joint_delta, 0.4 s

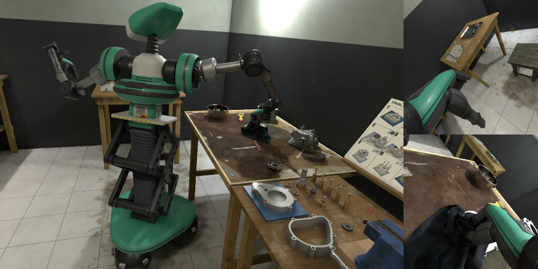R joints 7 109 -46 84 -7 53 65, 350 -545 37, 1 1 -100, 58 81 1, 1, tips 16 36 125, 22 52 126, 4 52 126, -13 47 121, -28 49 109. L joints -9 52 81 90 69 -108 -40, 241 677 227, 0 0 -100, -100 0 0, 96, tips 15 12 123, 21 -106 124, 4 -106 125, -13 -107 122, -28 -104 102. Torso joints 201. Base. Camera -1135 -585 581, 89 22 -39, 27 -96 6

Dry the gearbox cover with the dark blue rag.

R402400708373352573599499t505543477i496474487m501487493r500500500l500500500 B500500500
